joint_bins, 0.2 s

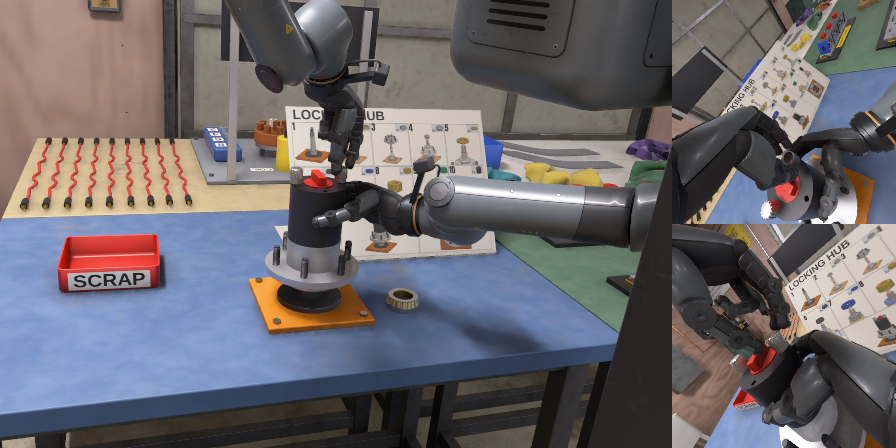R joints -21 0 -31 99 26 -4 45, 479 18 164, 41 87 -26, 91 -42 0, 77, tips 17 1 124, 28 94 124, 6 95 124, -17 94 121. L joints 102 44 -133 114 1 -19 111, 472 -14 242, 1 0 -100, -62 79 0, 24, tips 17 -26 124, 25 -67 125, 6 -67 124, -13 -41 62. Torso joints 912. Base. Camera -294 539 505, 76 -55 -36, -56 -83 8

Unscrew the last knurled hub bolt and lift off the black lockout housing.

128 128 128 128 128 128 128 165 128 128 128 128 128 128 128 128 128 128 129 127 113 132 143 94 98 206 80 64 128 128 128 128 128 128 128 128 128 128 128 130 128 128 128 128
